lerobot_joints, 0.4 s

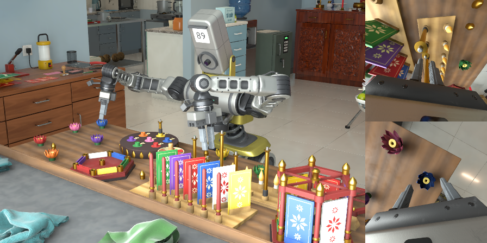R joints 143 96 -120 119 -95 108 -111, 327 -452 66, 14 -15 -98, -73 -68 0, 70. L joints 128 45 -117 81 -76 99 -73, 495 327 140, 4 20 -98, -98 22 0, 17. Torso joints 223. Base. Camera 1665 1307 680, -70 -66 -29, -68 73 -1
{"right_j1.pos": 142.5, "right_j2.pos": 96.0, "right_j3.pos": -119.8, "right_j4.pos": 119.2, "right_j5.pos": -94.8, "right_j6.pos": 107.9, "right_j7.pos": -111.2, "right_grip.pos": 64, "left_j1.pos": 128.1, "left_j2.pos": 44.5, "left_j3.pos": -117.0, "left_j4.pos": 81.1, "left_j5.pos": -75.7, "left_j6.pos": 99.4, "left_j7.pos": -72.5, "left_grip.pos": 16, "t1.pos": 223.2, "forward.pos": 0.0, "left.pos": 0.0, "turn_left.pos": 0.0}

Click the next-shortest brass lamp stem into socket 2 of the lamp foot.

{"right_j1.pos": 142.5, "right_j2.pos": 95.9, "right_j3.pos": -119.8, "right_j4.pos": 119.1, "right_j5.pos": -94.8, "right_j6.pos": 107.9, "right_j7.pos": -111.2, "right_grip.pos": 64, "left_j1.pos": 127.2, "left_j2.pos": 44.2, "left_j3.pos": -117.2, "left_j4.pos": 80.7, "left_j5.pos": -76.3, "left_j6.pos": 98.5, "left_j7.pos": -72.2, "left_grip.pos": 16, "t1.pos": 223.2, "forward.pos": 0.0, "left.pos": 0.0, "turn_left.pos": 0.0}
